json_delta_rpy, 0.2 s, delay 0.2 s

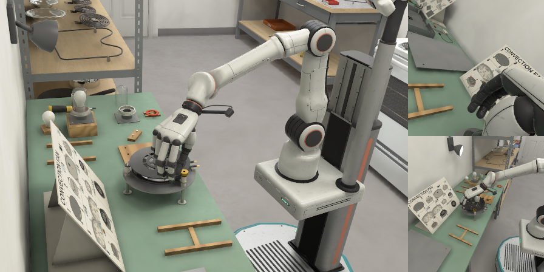R 624 62 139, 19 13 -97, 83 50 23, 33, tips 20 41 176, 34 95 178, 9 95 178, -14 57 94, -30 56 85. Base. Camera 1146 1112 919, -44 -76 -48, -88 47 8

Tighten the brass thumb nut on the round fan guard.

{"arm": {"position": {"x": -4.6, "y": -4.7, "z": 0.1}, "grip": 0.33, "thumb": {"thumb_x": 0.2, "thumb_y": -2.0, "thumb_z": 0.1}}}
